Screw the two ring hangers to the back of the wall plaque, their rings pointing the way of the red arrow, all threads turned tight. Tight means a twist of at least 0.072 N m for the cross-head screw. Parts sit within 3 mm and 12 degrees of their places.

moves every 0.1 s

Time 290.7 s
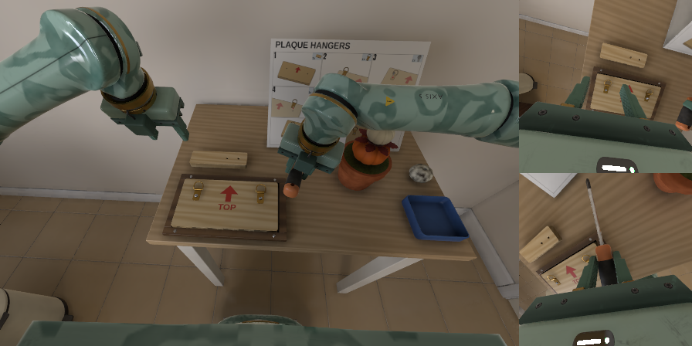C553 R521604328492598521593515468029e595544301 L452584336502595532600500494055e387554292 E501554

R515518492509483486500
R511524494507488490500
R507530495504492493500
R504533497502496497500
R502530498
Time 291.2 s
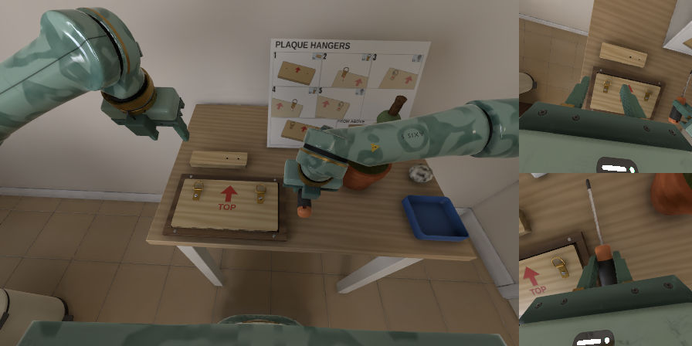C553 R526618325503595530599500488029e594547302 L452584336502595532600500494055e387554292 E501554

R500524499
R500517499500500500500
R500512500
R500508499
R500505499
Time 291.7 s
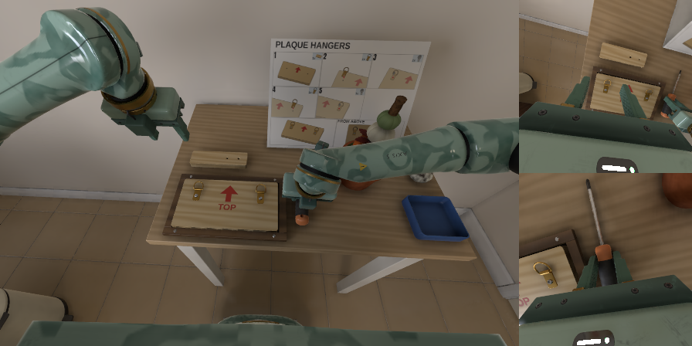C553 R526628325503595530599500488029e593553301 L452584336502595532600500494055e387554292 E501554

hold
hold
hold
R500500500500500500527
hold
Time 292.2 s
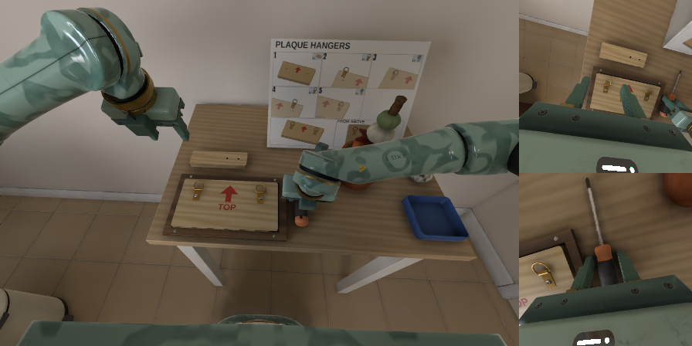C553 R526628325503595531599500488056e593553301 L452584336502595532600500494055e387554292 E501554

hold
hold
R500497499e499495501
R500493497
R499484495
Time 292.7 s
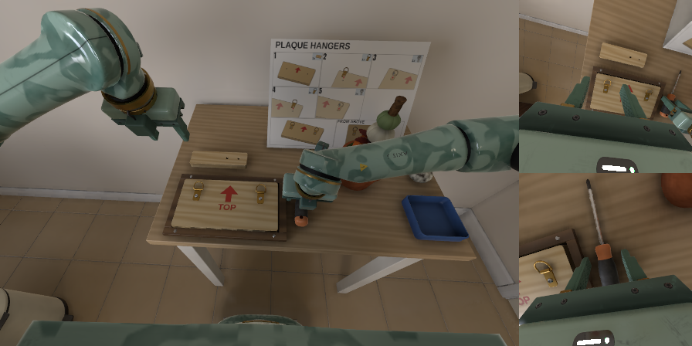C553 R526626324503595531599500488056e593552301 L452584336502595532600500494055e387554292 E501554

R499475492
R499465493
R500458496
R500456498
R500458499
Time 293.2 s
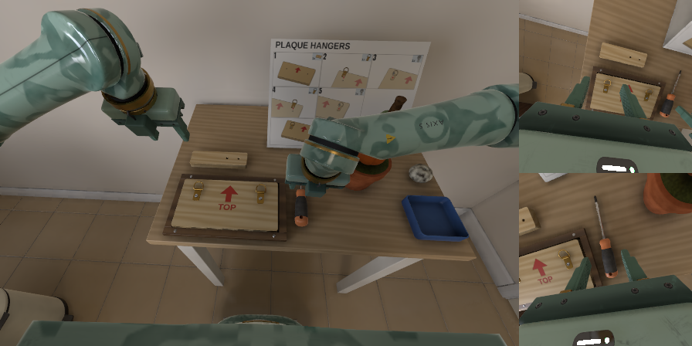C553 R526606322503595531599501489056e595541301 L452584336502595532600500494055e387554292 E501554

R500464500
R500471500
R500479500
R500486500
R500492500
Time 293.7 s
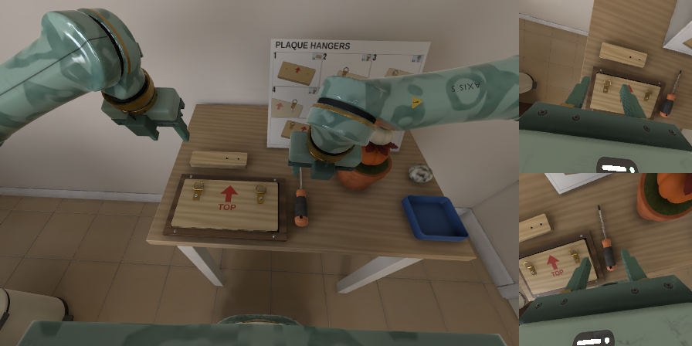C553 R526594322503595531599500489056e596532301 L452584336502595532600500494055e387554292 E501554

hold
hold
hold
R500500499
hold
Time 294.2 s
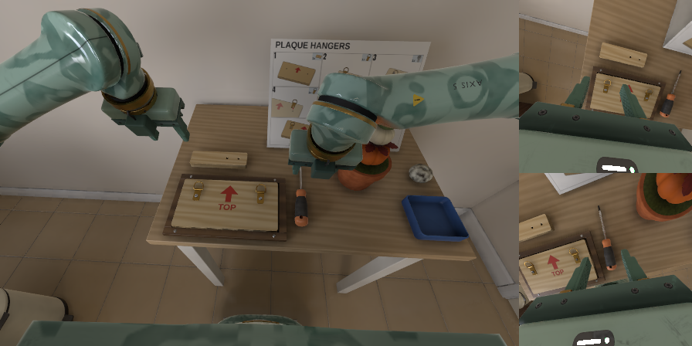C553 R526594322503595531599500489056e596532301 L452584336502595532600500494055e387554292 E501554

hold
hold
hold
hold
hold
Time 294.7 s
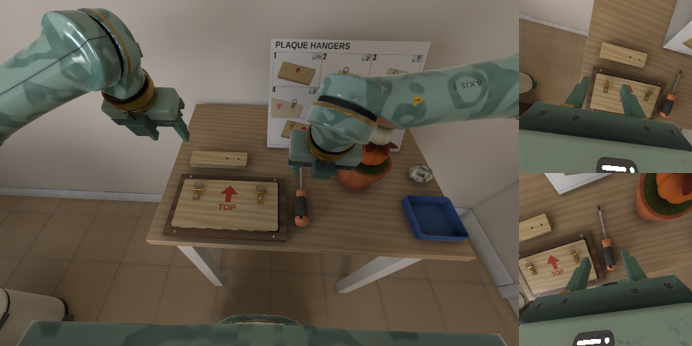C553 R526594322503595531599500489056e596532301 L452584336502595532600500494055e387554292 E501554

done
